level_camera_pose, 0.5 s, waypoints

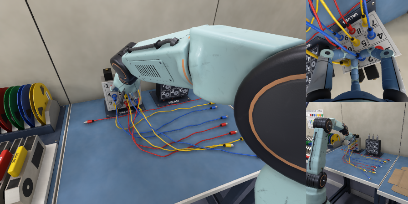R -111 343 529, -20 74 64, -70 -57 43, 7, tips 0 -11 129, 13 9 134, -8 -3 130. Base. Head -18 38. Camera 488, 0 61 79, 100 0 0
R472586382480574564430443543007t500500500i500500500m500500500 B500500500 E500500

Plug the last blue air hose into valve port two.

R471586387480574564430443543015t500518486i470482468m525493474
